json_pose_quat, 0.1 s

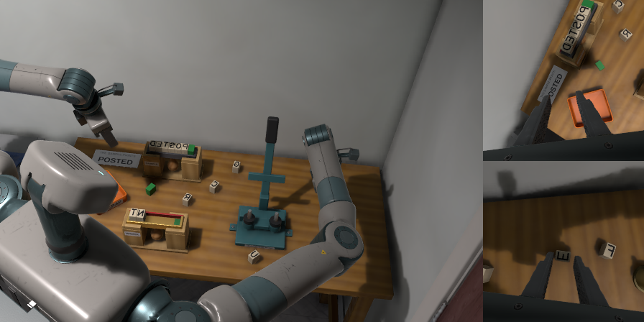R 774 -230 43, 10 -36 -93, -96 -27 0, 38. L 462 363 207, 33 10 -94, -39 -89 -23, 46. Base. Camera -225 -532 1290, 57 37 -73, 59 -81 5
{"right": {"position": [0.774, -0.230, 0.043], "rotation": [0.116, 0.783, -0.592, 0.151], "gripper": 0.038}, "left": {"position": [0.462, 0.363, 0.207], "rotation": [0.085, -0.960, 0.218, -0.152], "gripper": 0.046}, "base": [0.000, 0.000, 0.000]}

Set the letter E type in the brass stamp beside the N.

{"right": {"position": [0.776, -0.235, 0.029], "rotation": [0.116, 0.781, -0.594, 0.151], "gripper": 0.036}}
